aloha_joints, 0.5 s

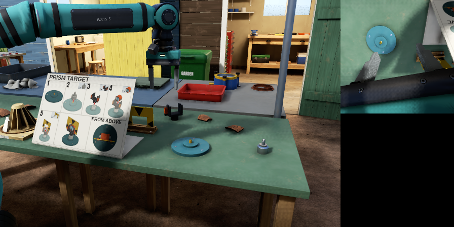R joints 54 1 88 0 91 -58, 416 -486 262, 0 1 -100, -7 100 1, 73. Base. Camera -471 -686 484, 92 19 -34, 19 -98 -1
[0.941, 0.014, 1.540, 0.002, 1.591, -1.009, 0.66, 0.000, 0.000, 0.000]

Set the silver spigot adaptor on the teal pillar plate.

[1.025, 0.242, 1.366, -0.004, 1.530, -1.130, 0.66, 0.000, 0.000, 0.000]
